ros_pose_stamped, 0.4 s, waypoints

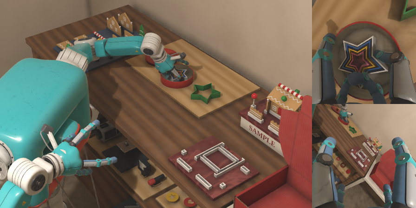R 310 -175 323, 32 91 -28, 94 -34 -5, 126, tips 0 -73 123, 72 0 123, 0 72 123, -72 0 123. L 288 641 35, 32 40 -86, 80 -61 1, 51, tips 0 32 123, 73 0 123, 0 -32 123, 17 0 79. Camera 813 -1088 1204, -27 76 -59, 95 31 -3
right_pose: {position: {x: 0.3099, y: -0.1747, z: 0.3234}, orientation: {x: -0.663, y: -0.447, z: -0.481, w: 0.359}}
right_gripper: {position: 0.1261}
right_thumb: {thumb_x: 0.0000, thumb_y: -0.0726, thumb_z: 0.1232}
right_index: {index_x: 0.0724, index_y: 0.0000, index_z: 0.1233}
right_middle: {middle_x: 0.0000, middle_y: 0.0724, middle_z: 0.1233}
right_ring: {ring_x: -0.0724, ring_y: 0.0000, ring_z: 0.1233}
left_pose: {position: {x: 0.2878, y: 0.6410, z: 0.0347}, orientation: {x: -0.864, y: -0.430, z: -0.239, w: 0.112}}
left_gripper: {position: 0.0509}
left_thumb: {thumb_x: 0.0000, thumb_y: 0.0321, thumb_z: 0.1234}
left_index: {index_x: 0.0728, index_y: 0.0000, index_z: 0.1231}
left_middle: {middle_x: 0.0000, middle_y: -0.0321, middle_z: 0.1228}
left_ring: {ring_x: 0.0171, ring_y: 0.0000, ring_z: 0.0788}

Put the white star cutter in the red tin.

left_pose: {position: {x: 0.2880, y: 0.6409, z: 0.0344}, orientation: {x: -0.864, y: -0.430, z: -0.239, w: 0.111}}
left_gripper: {position: 0.0861}
left_thumb: {thumb_x: 0.0000, thumb_y: 0.0562, thumb_z: 0.1224}
left_middle: {middle_x: 0.0000, middle_y: -0.0456, middle_z: 0.1228}
left_ring: {ring_x: 0.0171, ring_y: 0.0000, ring_z: 0.0792}
